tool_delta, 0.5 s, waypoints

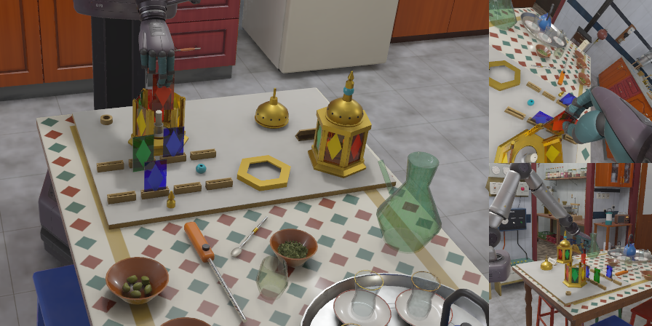R -120 829 1563, 2 100 -10, 25 -10 -96, 0, tips 15 39 123, 23 52 125, 6 52 125, -10 42 56, -22 41 51. Camera 1039, 4 55 83, 100 -8 0

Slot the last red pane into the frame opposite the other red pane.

R500499507500500500501t501512496i499494498m499494497r500499501l500500500
